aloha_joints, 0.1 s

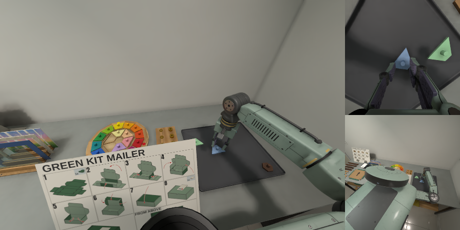R joints 81 97 -84 114 99 -93 65, 636 -174 857, 0 0 -100, 52 85 0, 34. Torso joints 614. Base. Camera 240 11 1354, 76 10 -64, 12 -99 0
[1.406, 1.688, -1.462, 1.989, 1.723, -1.622, 1.142, 0.29, 0.614, 0.000, 0.000, 0.000]

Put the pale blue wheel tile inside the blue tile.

[1.406, 1.668, -1.485, 2.000, 1.696, -1.608, 1.150, 0.29, 0.614, 0.000, 0.000, 0.000]
